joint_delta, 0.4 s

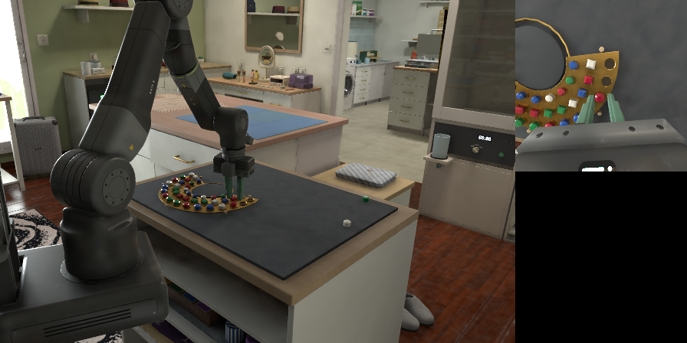R joints -40 41 100 0 35 -4, 446 244 51, 5 5 -100, 69 -72 0, 24. Torso joints 504. Base. Camera 40 -846 533, 38 86 -33, 92 -39 2

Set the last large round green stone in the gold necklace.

R578531393509566437509 B500500500
